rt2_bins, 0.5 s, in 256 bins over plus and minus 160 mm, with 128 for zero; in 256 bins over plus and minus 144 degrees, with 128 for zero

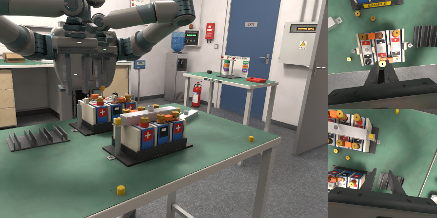R 584 -140 203, 0 0 -100, 26 -97 0, 44. L 324 11 172, 1 1 -100, 26 -97 0, 25. Base. Camera 1440 -287 378, -85 46 -26, 47 88 5

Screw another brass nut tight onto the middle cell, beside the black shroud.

0 128 128 128 128 128 128 167 128 130 127 128 128 128 236 128 128 128
